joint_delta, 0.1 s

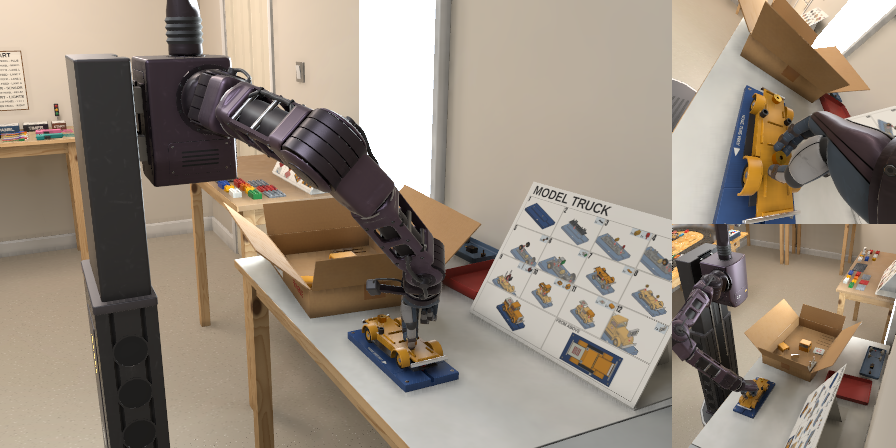R joints 69 84 -116 99 137 -27 -91, 333 -339 57, 0 0 -100, 48 88 0, 18, tips 13 24 105, 20 53 106, 6 56 106, -8 34 48, -18 34 44. Torso joints 748. Base. Camera -217 -1262 575, 39 88 -28, 91 -41 -1

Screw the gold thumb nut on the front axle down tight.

R496465529444495364383510t500496500i499507499m500503500r500499503l501499503 B500500500
